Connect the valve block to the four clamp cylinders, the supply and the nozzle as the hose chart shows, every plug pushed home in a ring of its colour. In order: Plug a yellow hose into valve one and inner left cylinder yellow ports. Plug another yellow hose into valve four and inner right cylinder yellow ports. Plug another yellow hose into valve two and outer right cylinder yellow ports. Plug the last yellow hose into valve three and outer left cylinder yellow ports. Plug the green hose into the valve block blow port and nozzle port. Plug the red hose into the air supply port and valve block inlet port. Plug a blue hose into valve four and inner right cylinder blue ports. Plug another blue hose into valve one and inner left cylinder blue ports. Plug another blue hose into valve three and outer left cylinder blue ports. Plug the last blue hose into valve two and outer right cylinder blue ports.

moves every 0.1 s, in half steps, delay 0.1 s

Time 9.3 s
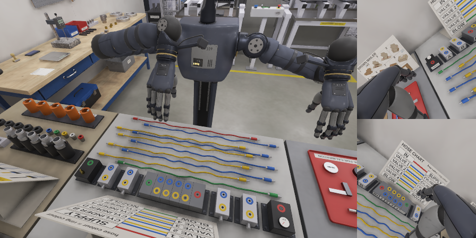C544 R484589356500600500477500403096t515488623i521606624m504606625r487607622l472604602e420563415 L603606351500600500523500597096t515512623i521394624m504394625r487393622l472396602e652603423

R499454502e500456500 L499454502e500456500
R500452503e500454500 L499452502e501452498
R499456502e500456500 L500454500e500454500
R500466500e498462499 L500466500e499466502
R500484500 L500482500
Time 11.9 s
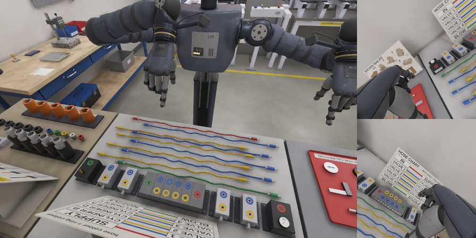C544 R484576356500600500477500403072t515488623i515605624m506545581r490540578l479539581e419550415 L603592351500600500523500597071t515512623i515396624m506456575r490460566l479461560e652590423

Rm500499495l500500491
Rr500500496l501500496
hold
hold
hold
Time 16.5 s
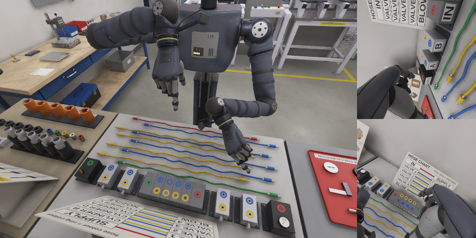C544 R496580357527596504482510402072t515488623i515605624m506544575r490540567l479539560e418557415 L553640339574564480522505597071t515512623i515396624m506456575r490460566l479461560e591635405

R566502512512500444500e493540500
R569494514517502438500e492542501
R570484517520502433500e489544504
R565470516523504425500e488550506
R556456515527508420500e488556509
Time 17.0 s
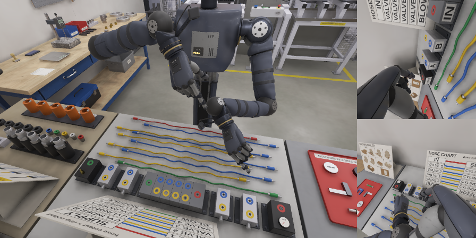C544 R516577361575565516493532406072t515488623i515605624m506544575r490540567l479539560e416568415 L553640339574564480522505597071t515512623i515396624m506456575r490460566l479461560e591635405

R543442509532510417500e489558512
R526432505538512411500e488562516
R508424496542514409500e488564519
R485422486546514407500e489562522
R462422474549514404500e493562522
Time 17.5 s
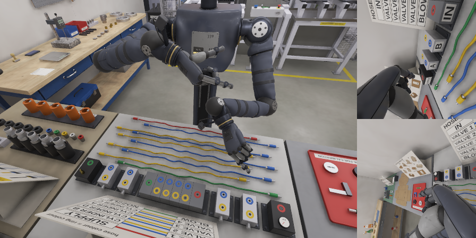C544 R525556362598485514521558421072t515488623i515605624m506544575r490540567l479539560e413584419 L553640339574564480522505597071t515512623i515396624m506456575r490460566l479461560e591635405

R436430462551516401500e492564527
R410442453554516401500e492564531
R386460445555518399500
R367484441554518398500
R354512441552520399500
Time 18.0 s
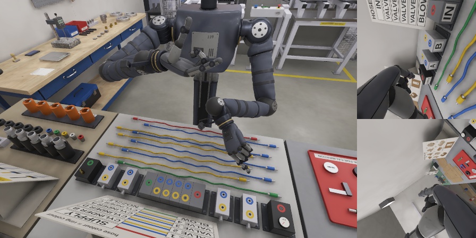C544 R500538348545415474565551444072t515488623i515605624m506544575r490540567l479539560e411600428 L553640339574564480522505597071t515512623i515396624m506456575r490460566l479461560e591635405

R345540444551522398500e497554540
R339564452547524400500e498552543
R340588463544526403500e499550544
R346608480542530407500e501544546
R354626496540532410500e501540546
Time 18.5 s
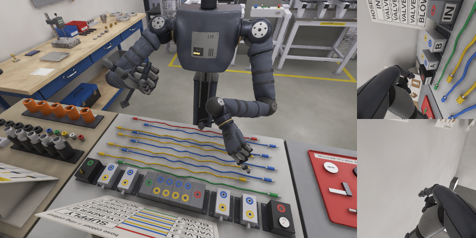C544 R449558334451441436579501439072t515488623i515605624m506544575r490540567l479539560e410612440 L553640339574564480522505597071t515512623i515396624m506456575r490460566l479461560e591635405

R367638511536534415500e499536544
R382642527531538421500e501534543
R397642541529540427500e502530541
R412638554527540433500e503526540
R428630563524542441500e503522537
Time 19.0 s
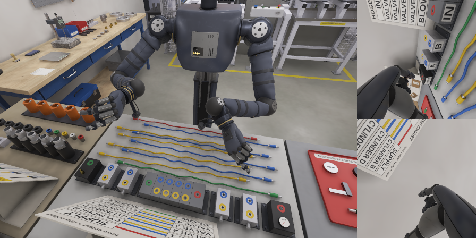C544 R419595341414504450548477415072t515488623i515605624m506544575r490540567l479539560e410621452 L553640339574564480522505597071t515512623i515396624m506456575r490460566l479461560e591635405

R441620569523542450500e502518534
R453608573521538456500e503516532
R465594571520536460500e501514528
R474580568518534466500e502510524
R481566563515530474500e503508520
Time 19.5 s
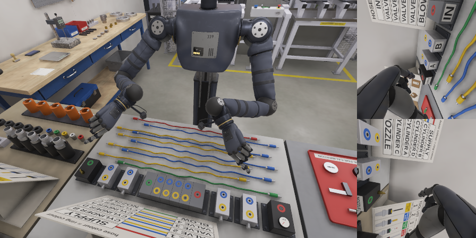C544 R405626361414550487505483402072t515488623i515605624m506544575r490540567l479539560e410625461 L553640339574564480522505597071t515512623i515396624m506456575r490460566l479461560e591635405

R487554555513526480500e501508518
R488542546512522484500e502506514
R491532536510516487500e503504510
R496520525506512492500e501502506
R500510513
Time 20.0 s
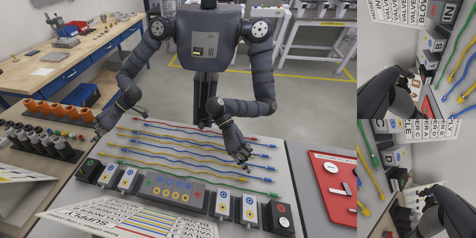C544 R402640376424564510482494402072t515488623i515605624m506544575r490540567l479539560e410626465 L552640339574564480522505597071t515512623i515396624m506456575r490460566l479461560e591635405

R499502504501502498500
hold
hold
hold
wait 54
R498516486t500508502i500486502 L498516493t500492501i500508501
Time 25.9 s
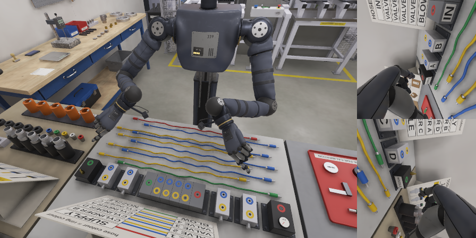C544 R402640376424564511481495402072t515488623i515605624m506544575r490540567l479539560e410626465 L553640339574564480522505597071t515512623i515396624m506456575r490460566l479461560e591635405

R494536471t500512502i500482502 L495536484t500488501i500512501
R489556454500500503500t500511501i500485501 L495556474t500486501i500511500
R486566445t500510500i500489500 L494568468t500487500
R489556454t500509500i500489500 L492558474t500487500i500508499
R493538470t500510500i500489500 L495538484t500487500i500511500
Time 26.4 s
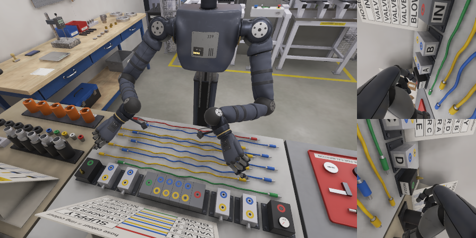C544 R400652366424563512481495402046t515503625i515584626m506544575r490540567l479539560e416630459 L551653333574564480522505597046t515494624i515411625m506456575r490460566l479461560e588636407

R497518488t500510500i500488500 L498518493t500488500i500512500
R500504497t500509500i500487500 Lt500490500i500512500
Rt500509500i500494500 Lt500491500i500512500
R500500500t500509499i500494499 Lt500492500i500511500
Rt500511499 Lt500492500i500505500
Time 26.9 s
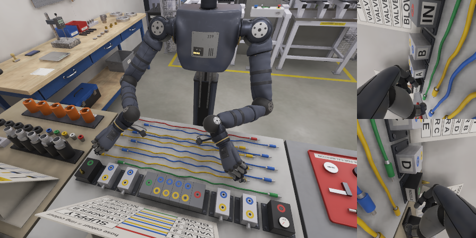C544 R399656363424564511481495402023t515518625i515568626m506543575r490540567l479539560e417630458 L551656332574564480522505597019t515477625i515430626m506456575r490460566l479461560e588637407

Rt500501499 Lt500497500i500504500
Rt501509498i502488497m500500498r500501498l500500498
Rt500502500i500499500m500500499r500500499l500500499 Lt501494498i501509498m500500498r500500499l500500499
Ri499503501m500500501 Lt500499500i500502500m500500499r499500500
Rt499501501m500500501r500500501l500500501 Li499498500m500500501r499500500
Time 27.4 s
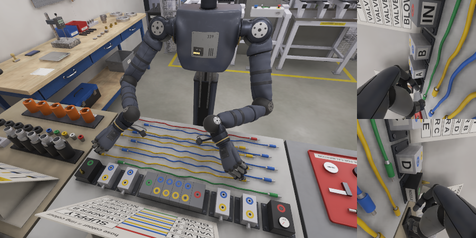C544 R399656363424564511481495402010t516527624i516561624m506543573r490540565l479539559e417630458 L551656332574564480522505597007t516470624i516439625m506456573r490460566l479461559e588637407

R500504500t500506499i501495499r500501500 L500502500t499502501m500500501r500500501
R499520502500496500500t500502500i500501500 L501518498
R499536504500492500500 L501536498500502500500
R499542504500492500500 L501544498
R499540502r500499500 L500540500500502500500
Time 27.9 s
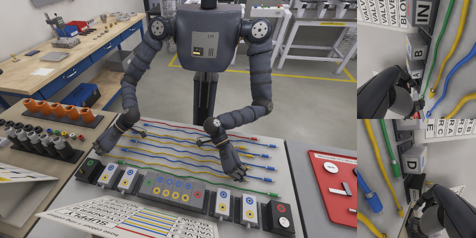C544 R399661363423563508485495401010t515529624i516564625m506543574r490541566l479539560e417631461 L551661331574564479523505597010t515472625i515436625m506456574r490460566l479461559e588638409

R500530500 L500530500
R502520501501498498500 L500520500
R500510500 L502510501
hold
Lt502500500
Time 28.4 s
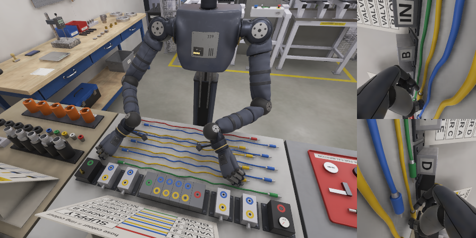C544 R399667364423564507487495401010t514529624i515564625m506543574r490540566l479539560e418632461 L551667332574564479524505597010t513471624i515436625m506456574r490460567l479461559e588638410

Rt501500501
Rt501503500i500497500 Lt502495500i500503500
Rt501504500i500496500 Li501504500
Rt501505500i500496500 Lt502495500i501504500
Rt501504500i500496500 Lt501495500i500504500
Rt501504500i500496500 Lt501495500i500504500
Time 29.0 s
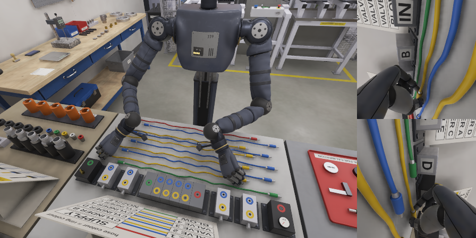C544 R399667363423564507487495401004t514533624i516560625m506543574r490540566l479539560e418632461 L551667332574564479524505597003t514466625i516440625m506457574r490460567l479461559e588639410

Rt501505500i500495500 Lt501499500i500501500
Rt502504499i501497499 Lt502493498i501506498m500500499r500500499
Rt502510496i502491496m500500497r500501498l500501498 Lt503487495i502512495m500500497r500500497l501500498
Rt502512496i502489496r500500497l501500497 Lt502490497i501509497
Rt502507498i501493498m500500497r500500497l501500497 Lt502493498i501506498m500500497r500500497l501500497
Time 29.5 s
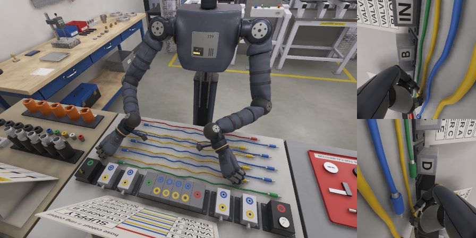C544 R399667363423564507487495401001t514535624i516558625m506544572r490540563l479539557e417632461 L551667332574564479524505597001t514465624i516441625m506456572r490460564l479461557e588639410

Rm500500497r500500497l501500497 Lm500500497r500500497
Rm500500497r500500497 Lm500500497r500500497l500500497
Rm500500497r500500497l500500498 Lm500500497r500500497
Rt502508498i501492497m500500497r500500497l500500498 L498500499t502492497i501508497m500500497r500500497l500499498
R506496499t502510497i501490496m500500497l500501498 L494496501t502490497i501510497m500500497r500499497l500499498
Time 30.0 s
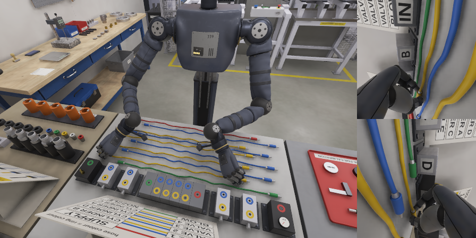C544 R399667363423564507487495401001t514534624i516558625m506544568r491540559l479539554e417632461 L551667331574564479524505597001t514465624i516441625m506456567r490460560l479461554e588639410

R510488497m500500497r499501498l500501498 L490488503m500500497
R510476497498500499500t502512497i502490497m500500497 L489474502500500503500t502489497m500500497r500499498l500499498
R508464499498500493500r500501499l500501499 L492464501502500507500r500499499e504492488
R506452499497500480500e480482500 L497454500504502518500m500499498l500499499
R504448498495498469500m500501499r500501499l500501499 L502448501506502529500r499499499
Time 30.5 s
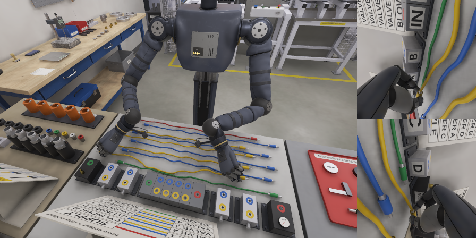C544 R401660363428569506487495401001t514535624i516558625m506544564r490541557l478541552e416630461 L548660332569570479524505597001t514465624i516441625m507456563r490459557l478459551e588637408

R503452500495498464500t502512496i502488496 L504452501509500534500
R503460500496500462500t501511496i501489496m500501499r499501499 L506460499511500536500t502488496i502511496r500499499l500499500
R502466497497502463500t502511496r500501499 L504468495511498536500t502489496i502510496r500498499
R505472494500504463500 L503472492512498534500
R506476492503504462500 L502476491515498534500
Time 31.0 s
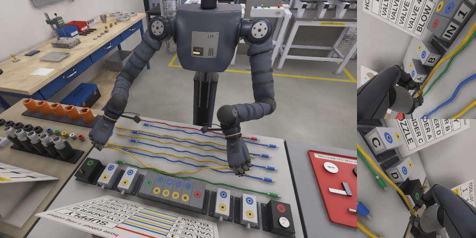C544 R403650362456590504484497401002t514535624i516558625m507545563r490542556l478542551e411626460 L548650331542590488522503597001t514464624i516441625m507455563r490457556l478458551e592637408

R507480488503506462500 L501480488515496534500
R510484487505508464500 L501484486518494533500
R510486487505508464500 L499486484519494532500
R511488486503510465500 L500488483517492530500
R511490486503510465500 L500490483517490530500
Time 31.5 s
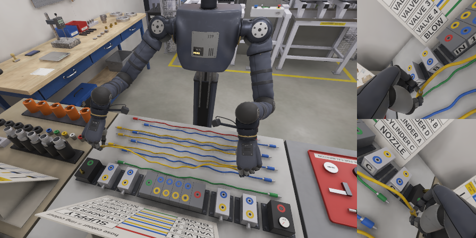C544 R407647359489599509478507403002t514535624i516558625m507545563r490542556l478542551e413624453 L547647328513599505517493598001t514464624i516441625m507455563r490457556l478458551e589635405

R514492485503512465500 L500492483516490532500
R515496484503514465500 L503496482515490531500
R518496483501514466500 L503496482515488531500
R519496484498514466500 L500496483512488531500
R521498486494516468500 L500498483509488532500
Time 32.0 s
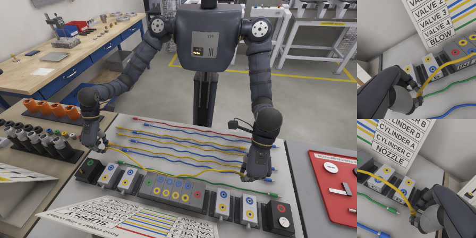C544 R412645354523597510470517406002t514535624i516558625m507545563r490542556l478542551e417624446 L546645324483597519511483598001t514464624i516441625m507455563r490457556l478458551e585634403

R524500485493516470500 L502500484506486532500
R528502486491516468500 L502502487503486532500
R532502484488516469500 L501504488501486533500e510510513
R536502485487516470500 L501502488501484533500e522510514
R544502485487516470500 L500500490501486533500
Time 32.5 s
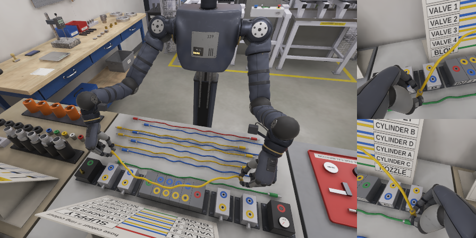C544 R423645349553584493460518410002t515535624i516558625m507545563r490542556l478542551e423630446 L545645320449584517502482598001t515464624i516441625m507455563r490457556l478458551e586636405

R562502481486518475500 L493502492499486529500
R579502474489516482500 L488502493498488523500e500510517
R592502466493512490500 L484502491498490513500e507504508
R599500461495508496500 L484500488498494503500e506500499
R599500457496506502500 L480500487496496499500e494498495
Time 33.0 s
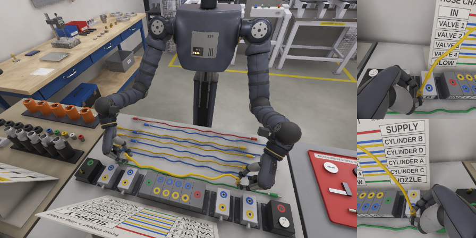C544 R446645340561577480452516414002t515535624i516558625m507545563r490542556l478542551e437637444 L541645317437577510496484599001t515464624i516441625m507455563r490457556l478458551e586638408

R599498454496506502500e537500470 L478498483496496499500e489496494
R597498453496506502500e523492470 L476500482496496499500e497492490
R593500452496504502500t501512496i502488496r499501500e511484466 L477500480496496499500e508490486
R595500449496504502500t501515495i503486495e503476460 L478500479496496499500e501490486
R594500448496504502500t500512496i502488496e500468453 L478498476494496501500
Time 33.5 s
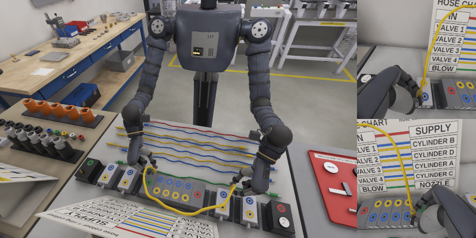C544 R473645326559577475448512415001t514535624i517558625m507545563r490543556l478542551e443634435 L535645311437577505493488599001t515464624i516441625m507455563r490457556l478458551e585636405

R592500446496504502500t501514495i502486494e505462446 L476500475t501490497
R588500446496502502500t502517494i502483493e515458444 L475500474496498499500e494486481
R575500449495502504500t503519493i504481492e531466448 L479498472496498499500e506482479
R557500453495502504500t503522492i504479491e543474459 L484502471494498501500e500484480
R534508461496502502500t504524490i503477489 L489510472493498500500
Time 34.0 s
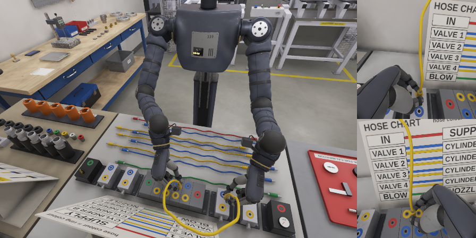C544 R493645312556578471446508416000t512536624i518557625m506545563r490543556l478542551e449625421 L529646303437577501491492599001t515464624i516441625m507455563r490457556l478458551e583632400

R513516470496502502500i501477489 L491514476
R501514486 L492512487497500500500
R498502496497500500500t506520492i504480491
R499498502t504513496i502487495r500500499
Rt504510497i502490497
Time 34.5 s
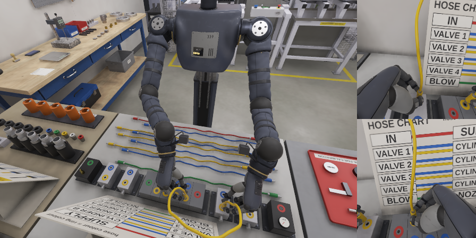C544 R493648309555578470446506416001t514535624i516557625m507545563r490543556l478542551e452623419 L528648300437577499491494599001t515464624i516441625m507455563r490457556l478458551e582631399

hold
hold
R498500499t501510497
hold
hold
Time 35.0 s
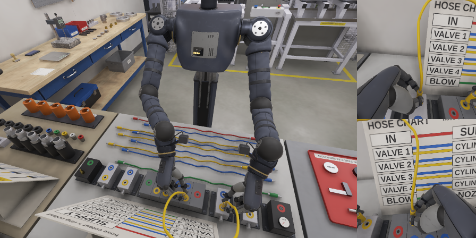C544 R493648309555578470446506416002t515535624i516558625m507545563r490543556l478542551e452623419 L528648300437577499491494599001t515464624i516441625m507455563r490457556l478458551e582631399

hold
hold
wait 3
R498500503 L499500502
R495502504 L499502502
R496504502
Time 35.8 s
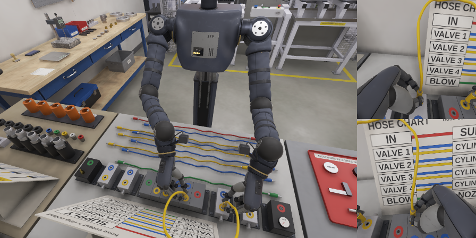C544 R493648309555578470446506416002t515535624i516558625m507545563r490543556l478542551e452624419 L528648301437577499491494599001t515464624i516441625m507455563r490457556l478458551e582631399

R499504502 L499504502
R500506500 L499506502
R500508500 L502508501
R502508501 L502510501
R500508503 L502508501
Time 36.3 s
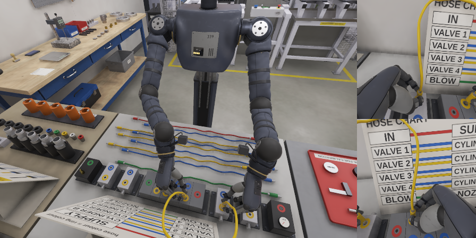C544 R493650309555578470446506416002t515535624i516558625m507545563r490543556l478542551e452624420 L528649301437577499491494599001t515464624i516441625m507455563r490457556l478458551e582631400

hold
Rt500511496i501487495 L500504500
Rt501514495i502485494 Lt500490497i501511497
Rt501517494i503483493 Lt500487496i502513496
R500504500t501519493i503481492 Lt501485495i503516494
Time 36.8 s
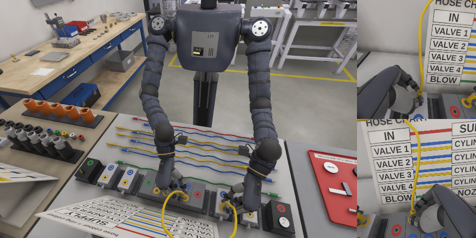C544 R493650309555577469446506416001t515535624i516558625m507545563r490543556l478542551e452624420 L528650301436577499491494599001t515464624i516441625m507455563r490457556l478458551e582631400

Rt502521492i504479491 Lt501482494i503518493
Rt502524490i505477489 Lt502480492i503521491
Lt502478491i503523490
Rt502523491 Lt502477490i504524489
Lt502477491
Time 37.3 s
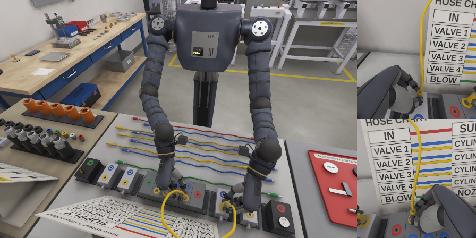C544 R493650309555577469446506416001t515536624i516557625m507545563r490543556l478542551e452624420 L528650301437577499491494599000t514463624i518442625m507455563r490457556l478458551e582631400

hold
hold
hold
R506504502498500513500t502525490i505476489 L498504503492500497500t503476490i505524489
R512502504494500525500t502526489i505475488 L498504506486500495500t503475489i505525488
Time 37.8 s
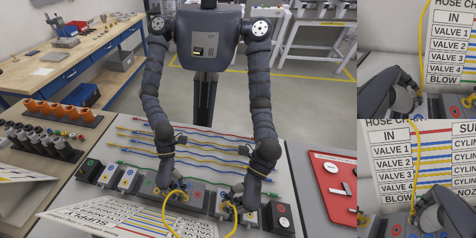C544 R493650309553579469446503416001t515535624i516557625m507545563r490543556l478542551e452624420 L528650301437578497491496600000t514464624i516442625m507455563r490457556l478458551e582632400

R510506503494500521500 L499508504488500496500
R504510501496500509500i505474487 L502512501493500500500i505526488
R500518500496500505500 L500518500494500501500
R498522499495500504500 L498522499494500498500
R498520499498500503500
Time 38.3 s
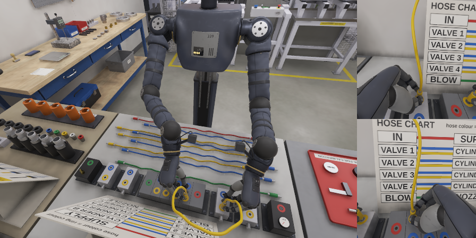C544 R494651310545582464446492416000t515536624i517557625m507545563r490543556l478542551e453626421 L528651302438578490491505599000t515463624i516442625m507455563r490457556l478458551e583635404

L500514497
R498514496
hold
hold
hold
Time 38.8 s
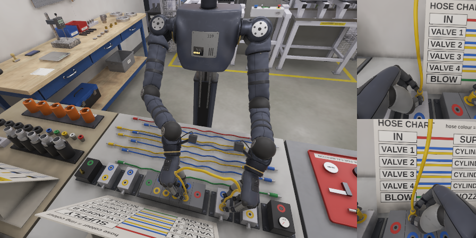C544 R494651310544582463446492416000t515536624i517557625m507545563r490543556l478542551e453626421 L528651302438578490491506599000t515463624i516442625m507455563r490457556l478458551e583635404

hold
hold
hold
hold
hold
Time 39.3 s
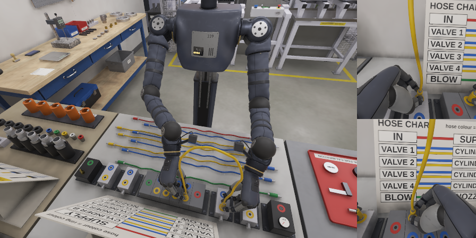C544 R494651310544582463446492416000t515536624i517557625m507545563r490543556l478542551e453626421 L528651302438578490491506599000t515463624i516442625m507455563r490457556l478458551e583635404

hold
Rt502525490i504476488 L500512497503500500500t502477490i505525488
R498506496507500498500t501512496i502488495 L498506496507500500500t501488496i502513495
R496498495511500496500t500499500i500501500 L499498494510500500500t500501500i501500500
R499490494509500494500t500498500i500501500 L498490496508500499500t500501500i500498500
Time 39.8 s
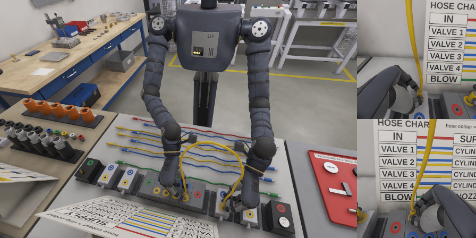C544 R494651310545582466446495416001t515535624i517558625m507545563r490543556l478542551e453625420 L528651302438578492491503600001t514464624i516442625m507455563r490457556l478458551e583634403

R502480497505500496500t500498500i499502500 L497480498t501502500i500497500
R506474499 L496472499
R504474501503500500500i500501500 L496474502499500502500
R503484500 L497486500t500501500i500501500m500500501
Rt500499500i499501500m500499505r500498504l500498504 L498496499i499500500m500500502r500501502l500500503
